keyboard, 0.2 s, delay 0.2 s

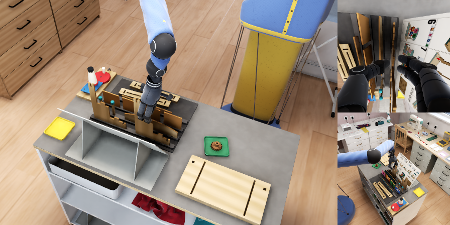R -54 1069 945, -13 99 0, -40 -5 -91, 19, tips 0 -21 176, 15 20 178, -15 20 178. Base. Camera 2095, 2 74 67, 100 -3 0

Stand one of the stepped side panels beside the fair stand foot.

> f18
